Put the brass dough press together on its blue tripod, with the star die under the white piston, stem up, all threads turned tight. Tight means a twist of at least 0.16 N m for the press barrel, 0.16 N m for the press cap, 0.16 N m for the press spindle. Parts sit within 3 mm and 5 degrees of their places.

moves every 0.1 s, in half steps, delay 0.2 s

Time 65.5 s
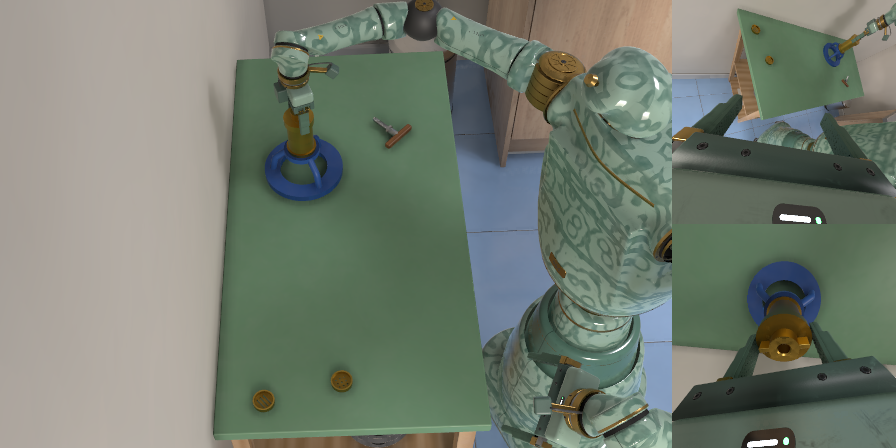C553 R469875606500600500526500403069e539819624 L564825410450567554539462584110e650829390

hold
R500498500
hold
R502500501499492502500
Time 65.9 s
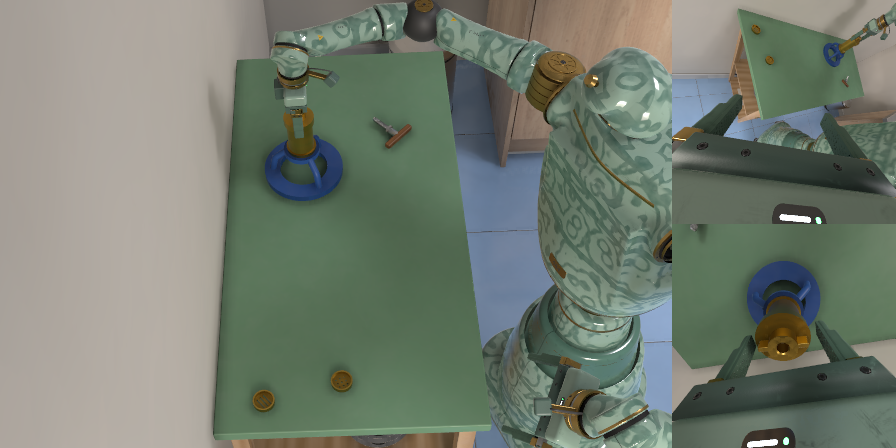C553 R468875605500600500506500400084e539820624 L564825410449567554539462584110e650829390

R502500501499458502500
R502500501500420500500
R500500500500402500500
R500498500500398500500
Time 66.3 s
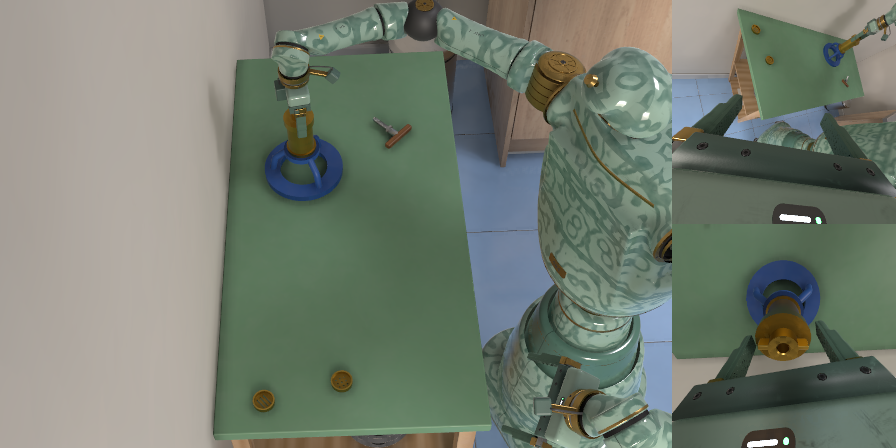C553 R469875606499600499528500404084e539820624 L564825410450567554539462584110e650829390

R500498500502398501500
R502500501502398501500
R502500501500398500500e497488498
R502498501500398500500
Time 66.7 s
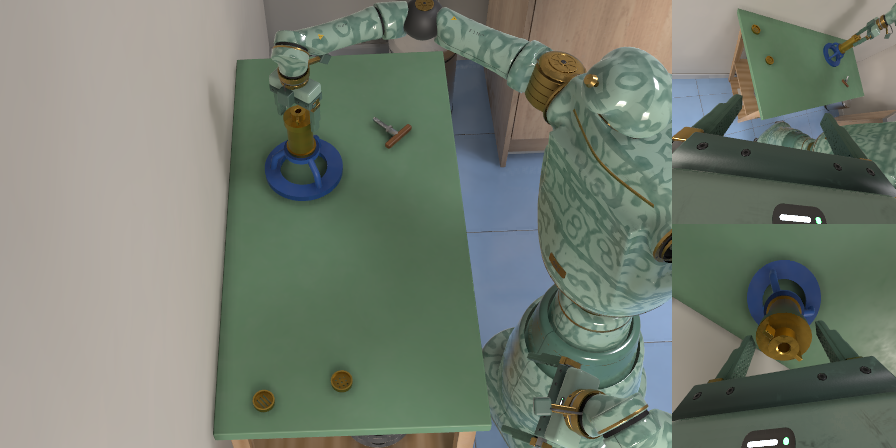C553 R468875606499600500587501450084e539819624 L564825410450567554539462584110e650829390

R500498500500398500500
R500500500500406500500
R501498498500442500500
R502498501500480500475
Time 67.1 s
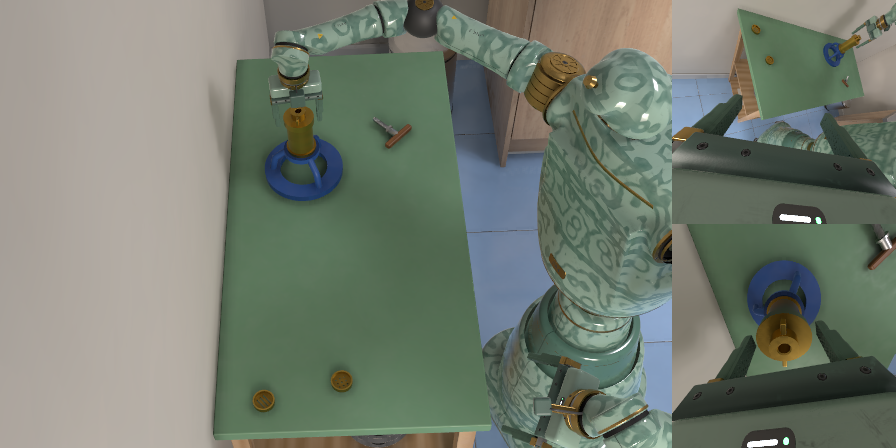C553 R468875606500600499597501524084e539817624 L564825410450567554539462584110e650830390

R502500501
R502500501500500500500
R500500500
R500500500500508500500
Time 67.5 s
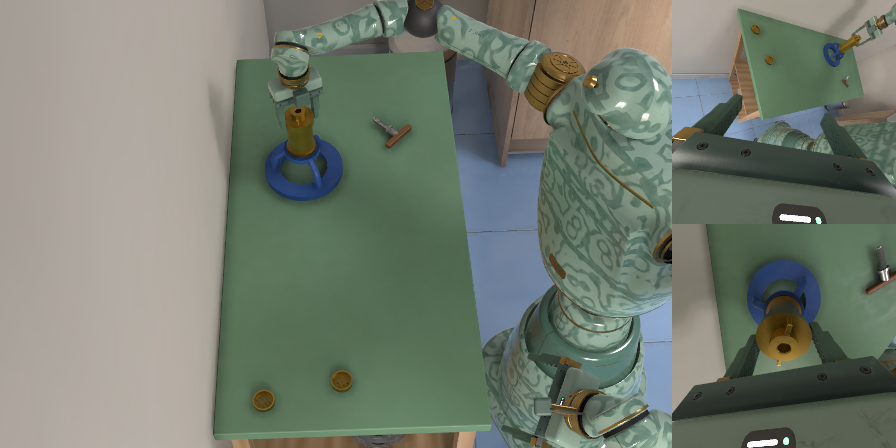C553 R469875606500600499592500540069e539817624 L564825410450567554539462584110e650830390

R500500500500542500500
R500500500500580500500
R500500500500598500500
R500500500500598500500
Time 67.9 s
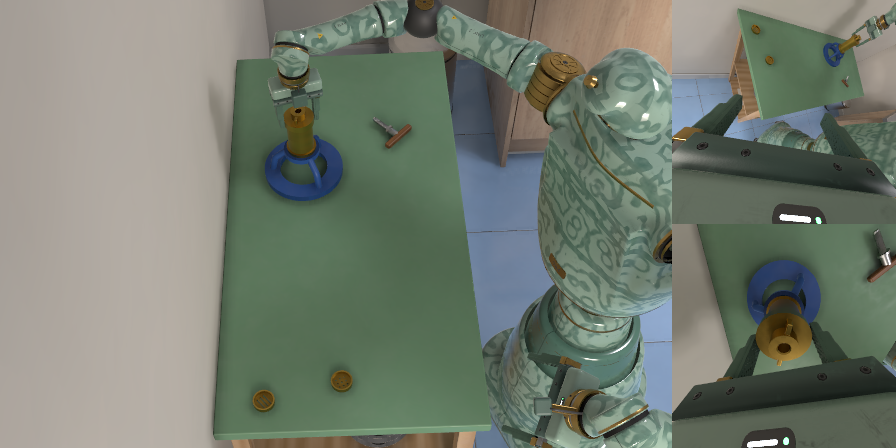C553 R469875606500600499598500519069e539817624 L564825410450567554539462584110e650830390

R500500500500592500500
R500500500500582500500
R500500500500570500500
R500500500500562500500
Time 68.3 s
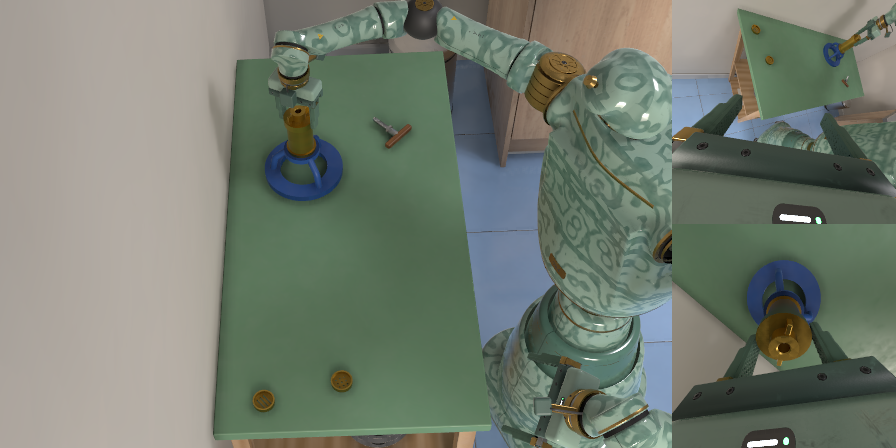C553 R469875606499600499587500451069e539818624 L564825410450567554539462584110e650830390

R500500500500550500500
R500500500500540500500
R500500500500530500500
R501500498500522500500
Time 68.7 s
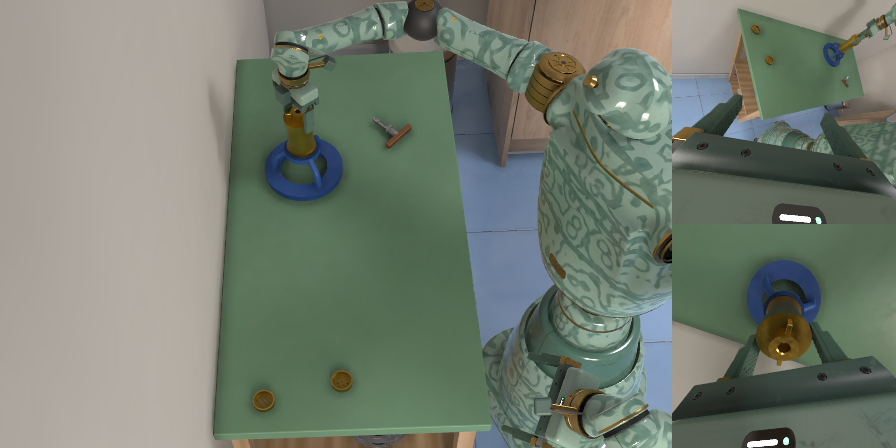C553 R468875606499600500556500417069e539819624 L564825410450567554539462584110e650830390

hold
R501500498500504500500
hold
hold
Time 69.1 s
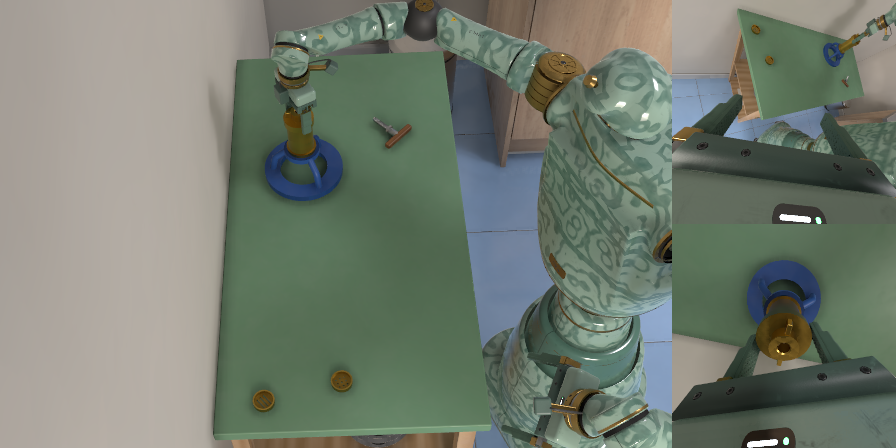C553 R468875606499600500548500412069e539819624 L564825410450567554539462584110e650830390

R502498501500502500517
hold
hold
hold
hold
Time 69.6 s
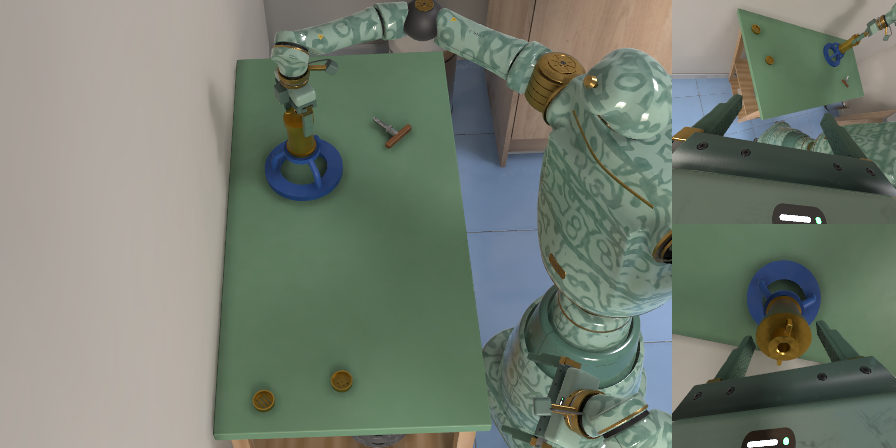C553 R469875606499600500548500412086e539819624 L564825410450567554539462584110e650830390

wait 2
R500478500
R504456498502494501500
R519440486510470507500e517468518
R539438473518444512505e530468531
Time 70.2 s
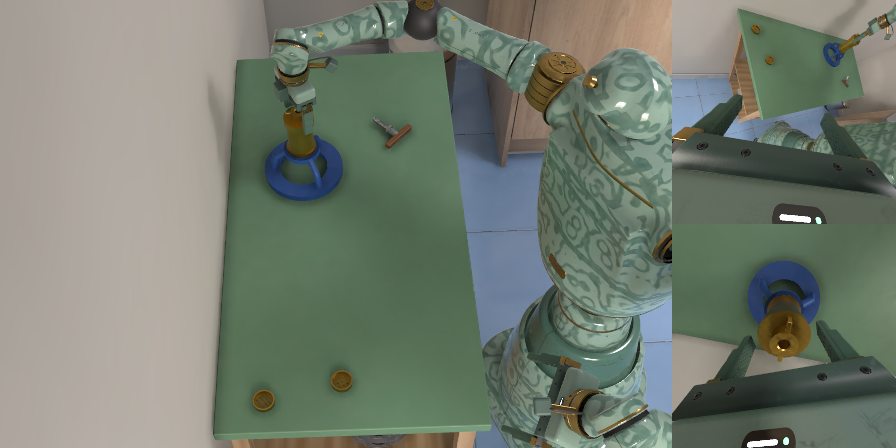C553 R469871605499600500549500413086e539818624 L563825410450567554539462584110e650830390

R563468455523432513500e536486540
R579508442526430512507e532504538
R582534437526434508500e523510527
R583544435526438505500e509506511
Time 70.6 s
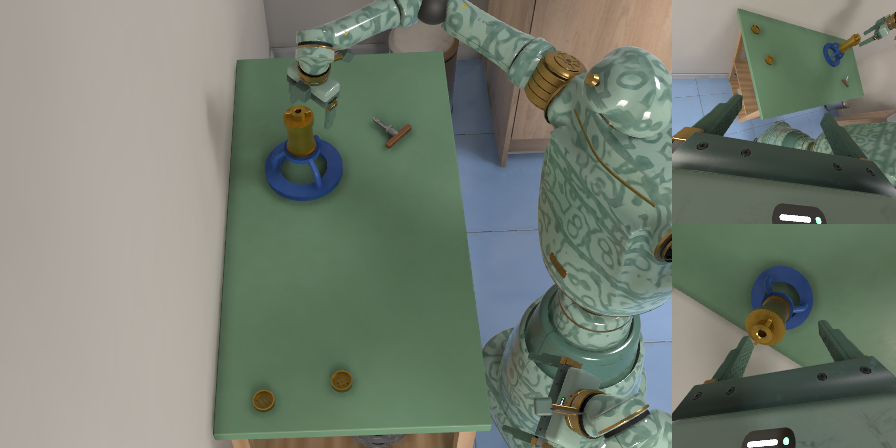C553 R481864596486598513582519446095e546814632 L564825410450567554539462584110e650829390

R583550435527442503500
R582552437528446501506
R581552438530448498500
R579552437531448496503
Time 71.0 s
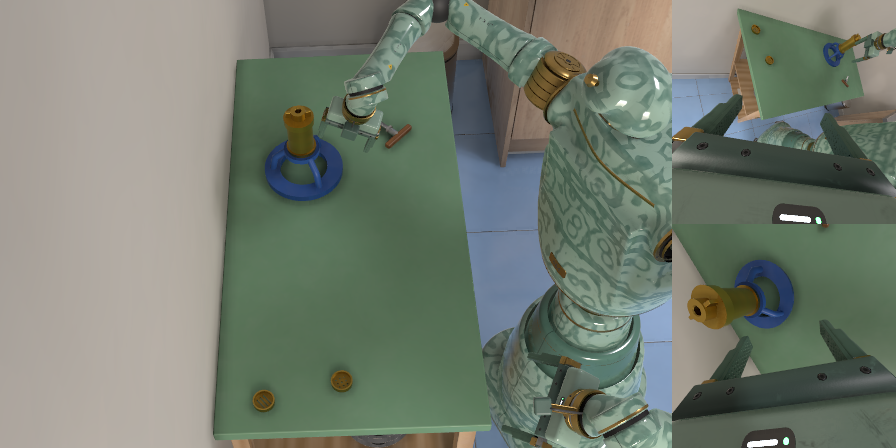C553 R496873584476594524595528486101e547815633 L564825410450567554539462584110e650829390

R581552438531448496500
R581550438532450495503e443490408
R581548438533452493500e441490382
R577548441534454491500
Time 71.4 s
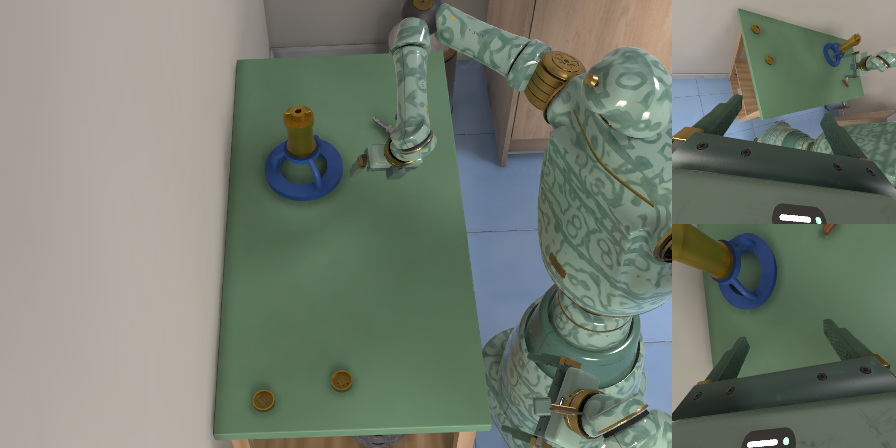C553 R514884570466587534592525530107e538814622 L564825410450567554539462584110e650829390

R570542445532458492500
R560536453529466493503
R544526466522476493500
R529516478513484494500
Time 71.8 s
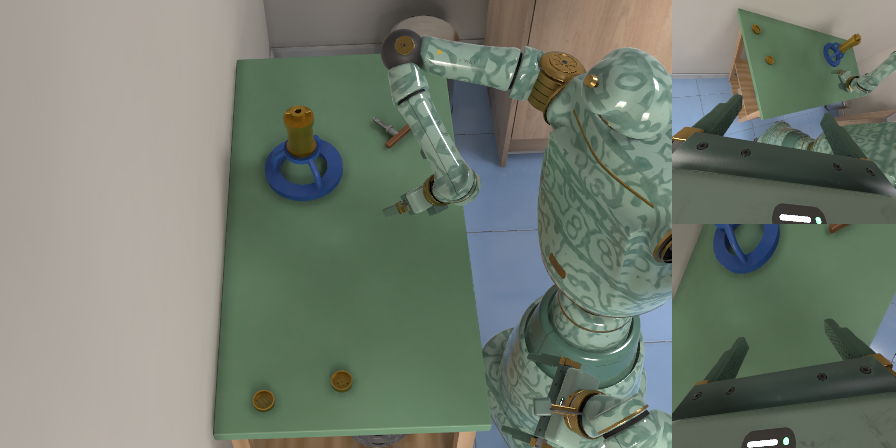C553 R529894557457579543577508563110e527814594 L564825410450567554539462584110e650829390

R514508490507492497500
hold
hold
hold
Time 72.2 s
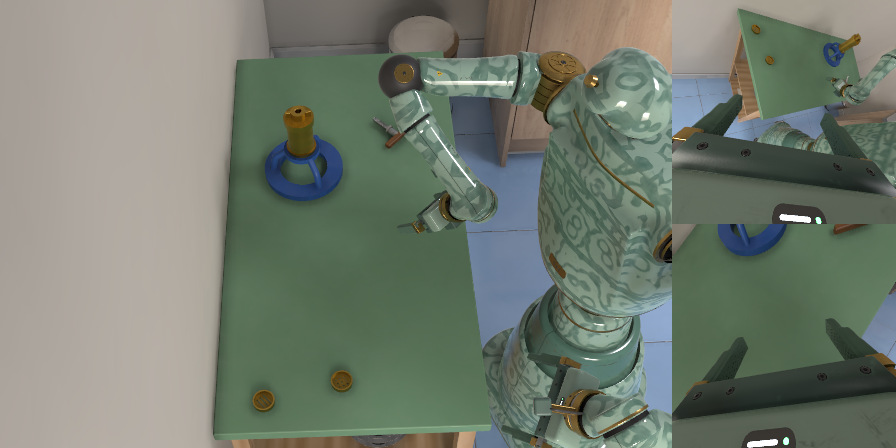C553 R535898553455576546571500571110e525817579 L564825410450567554539462584110e650829390

hold
R502500501
B498496500
B496489501
B493482501
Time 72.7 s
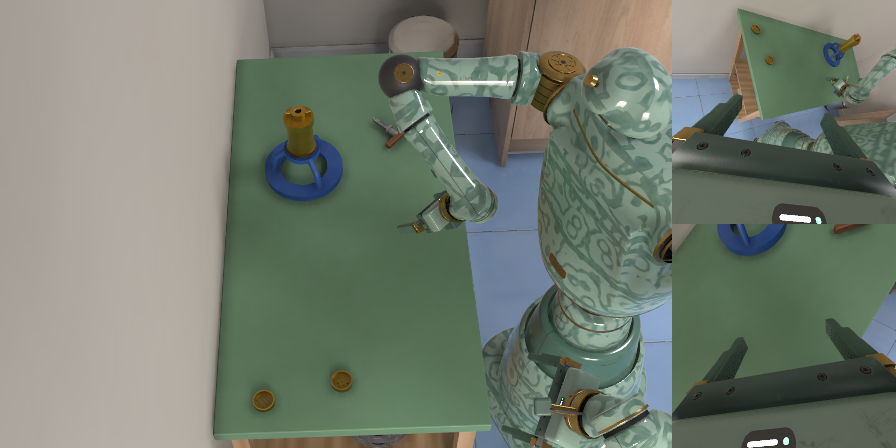C553 R535898553455577546571500571110e525817580 L564825410450567554539462584110e650829391

B489475502
B486468502
B485463503
B483459503
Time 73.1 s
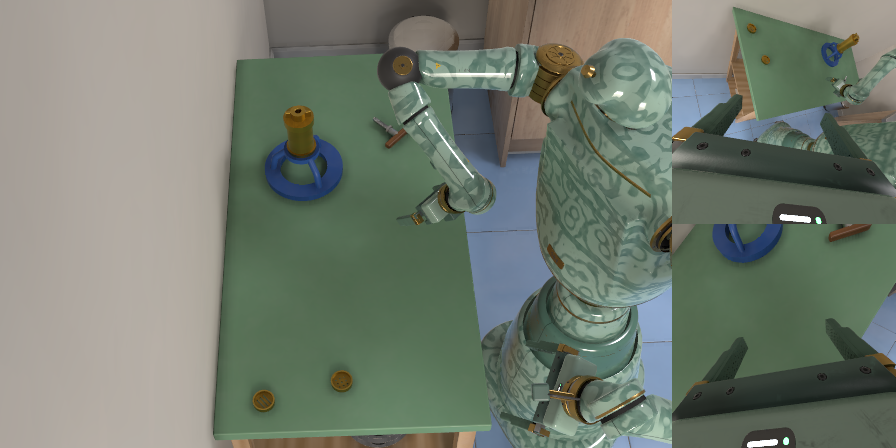C553 R534898562455577545570500571110e525817590 L564825419449567554539462584110e651829403

B481455503
B480452503
B480450504
B480450504
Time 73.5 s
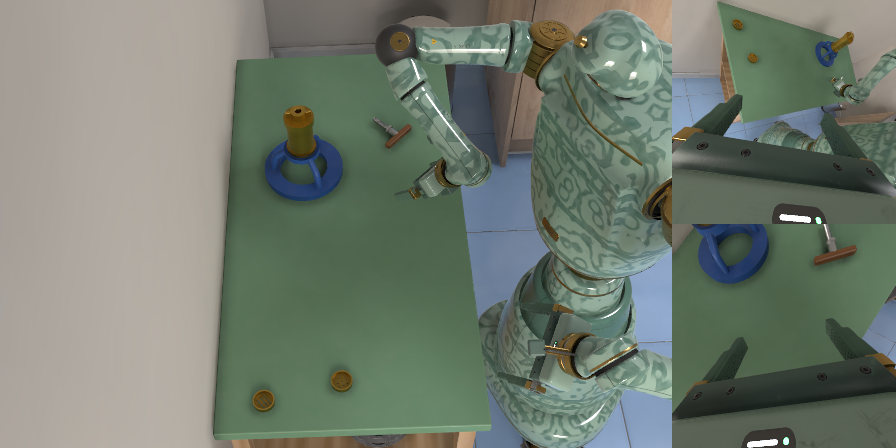C553 R534898581454577545570500572110e524817610 L565825438449567554538462584110e652829424

B480451503
B481454503
B482457503
B484462503
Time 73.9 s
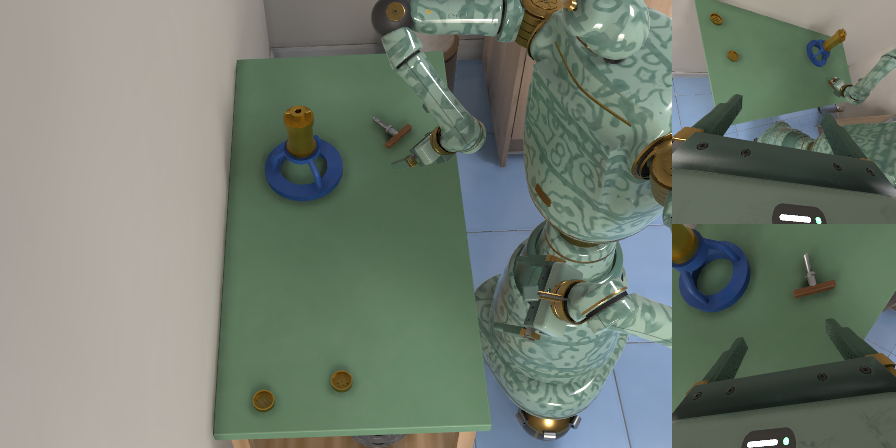C553 R533898604454577544569500572110e522817632 L565825461448567553537462585110e652829447

B486467502
B488473502
B491480502
R501498498 B495487501
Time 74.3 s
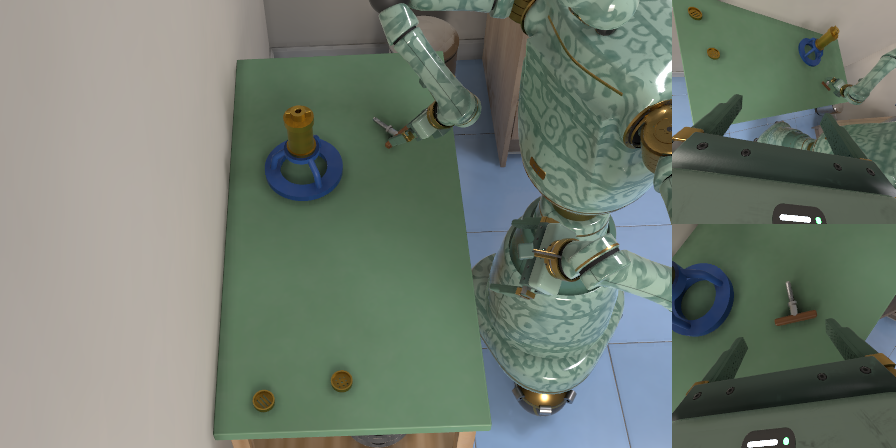C553 R532898620453577544568500573110e521817647 L565825478448567552537462585110e653829463

hold
hold
hold
hold
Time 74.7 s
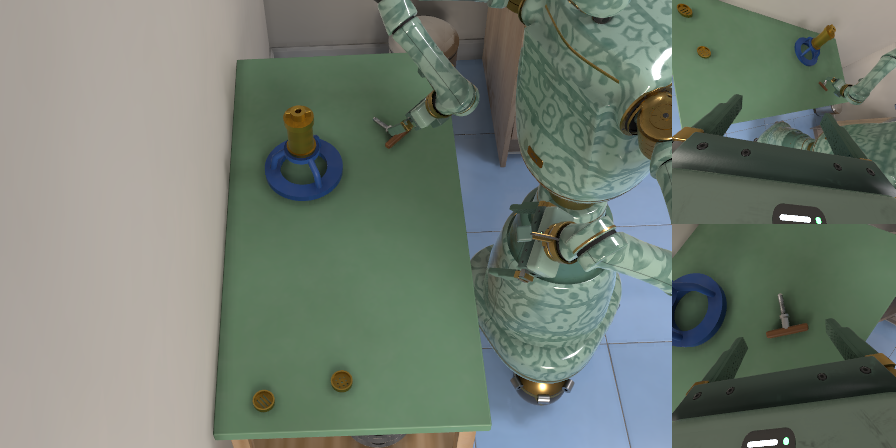C553 R532898625453577544568500573110e521817651 L565825483448567552536462585110e653829467

hold
hold
hold
hold
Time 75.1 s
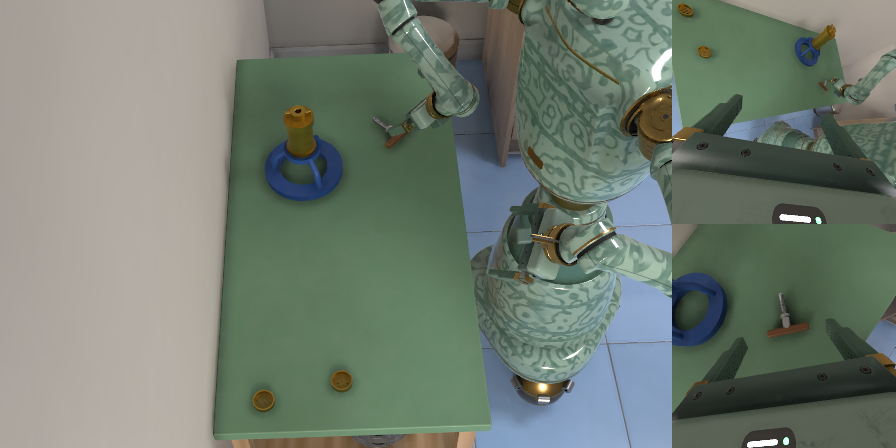C553 R532898625453577544568500573110e521817650 L565825483448567552536462585110e653829466

hold
hold
R492516509
R482534517
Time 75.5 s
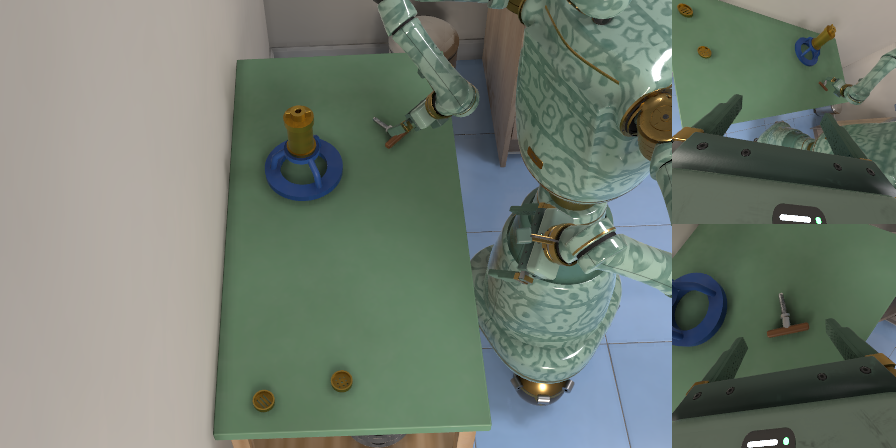C553 R532898625453577544568500573110e521817650 L565825483448567552536462585110e653829466

R478546522
R478552522
R485554516
R492550509
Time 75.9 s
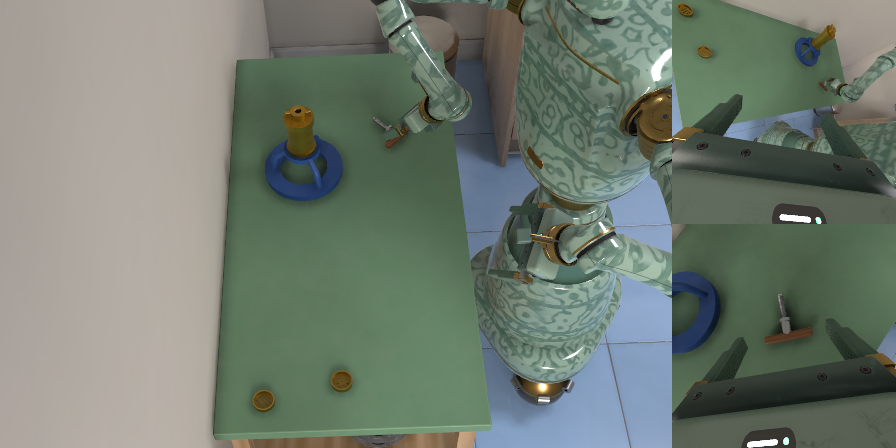C553 R528906628453577544568500573110e521821653 L565825483448567552536462585110e653829466

R498544503
R500536500
R503520499
hold
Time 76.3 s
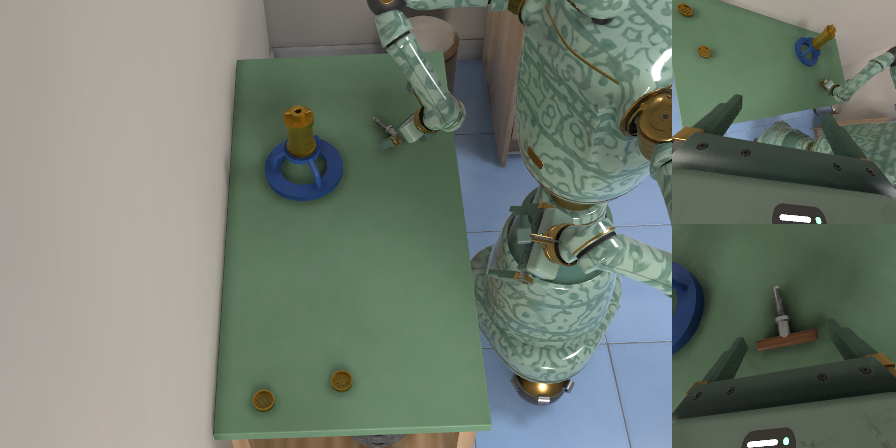C553 R526916630453576544568500573110e521829654 L565825483448567552536462585110e653829466

R500498500
hold
hold
hold
R500498500500500500468
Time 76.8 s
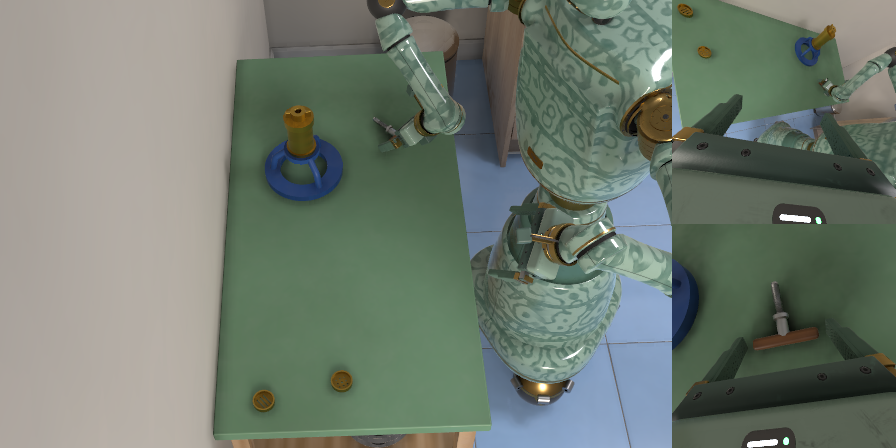C553 R526918630453577544568500573110e521831654 L565825483448567552536462585110e653829466

hold
hold
R502500501
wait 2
R500480500494502501500
R498454496487504501500
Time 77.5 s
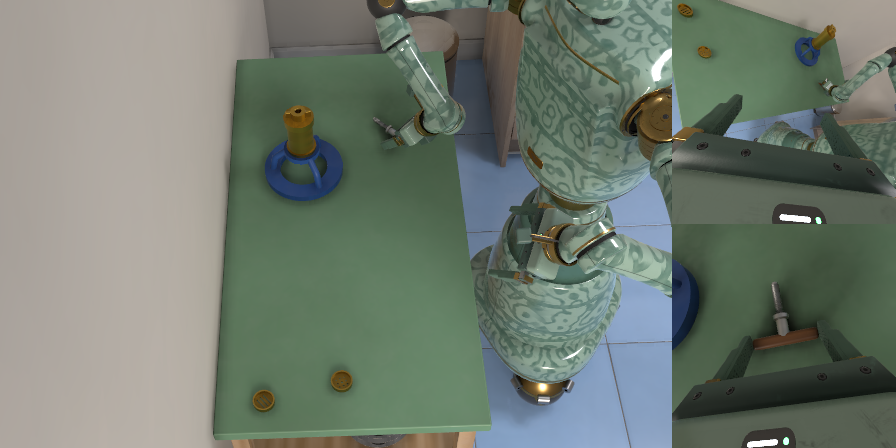C553 R526918630453576544568500573089e521831654 L565825483448567552536462585110e653829466

R489426491474510502500
R479406484462514506500
R466398475455518506500
R452396471451522506500
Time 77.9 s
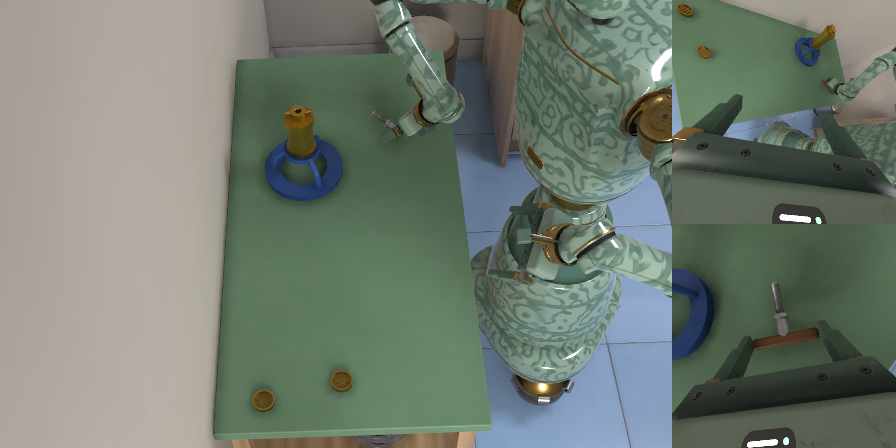C553 R525908629454580537571508570089e521824661 L565825483448567552536462585110e653829466

R445396474445524504500e540474610
R445398478440526501500e548486608
R446400481435528498500
R446400481431530493500
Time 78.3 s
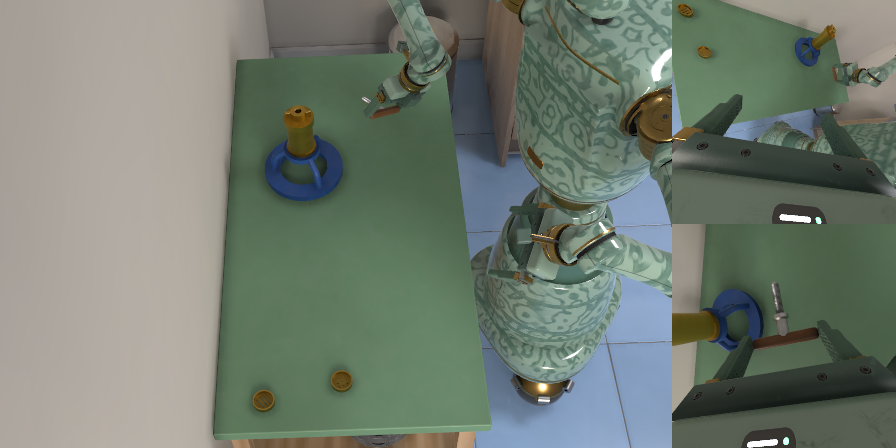C553 R514883622455589509581537546089e530815690 L565825483448567552536462585110e653829466

R434408476430530490500
R420416469431530485500
R412424463433528482500
R405430462435526479500
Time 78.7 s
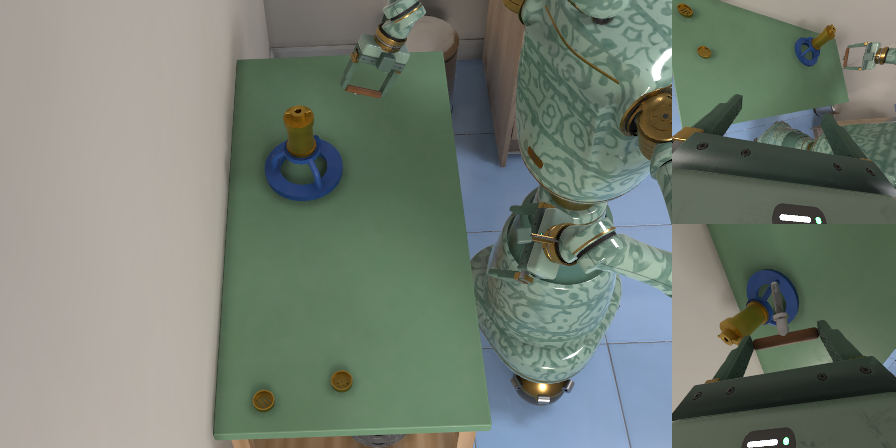C553 R500862618458587472590544504089e539819704 L566825483448567552536462585110e653829466

R404434461437524475500e489506488
R407438463440520475500e483506479
R423456468446518476500e483512479
R443482477457514479500
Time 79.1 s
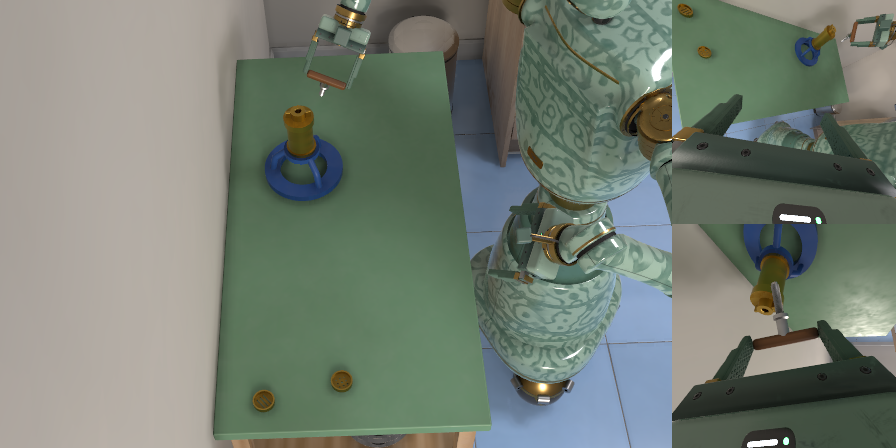C553 R480847610464572441593521469089e537820702 L565825483448567552536462585110e653829466

R471508486473508487500
R492522495
R501518498498500499500
hold
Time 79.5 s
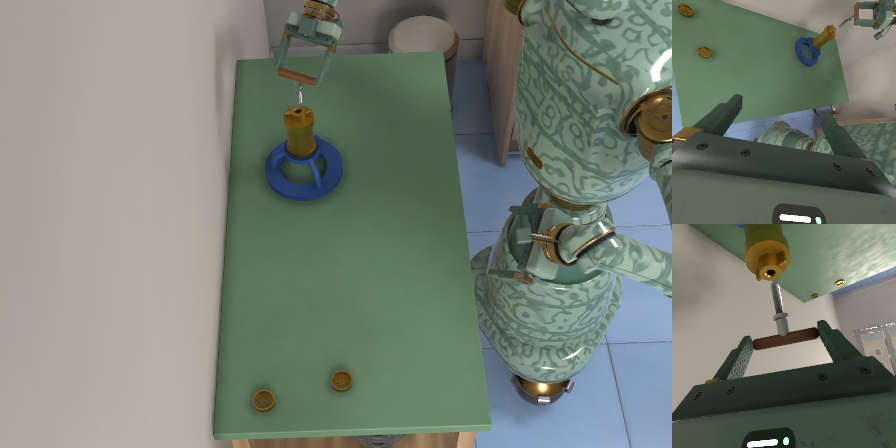C553 R469843606466558426591500458089e536823700 L565825483448567552536462585110e653830466

hold
R503502499
hold
hold
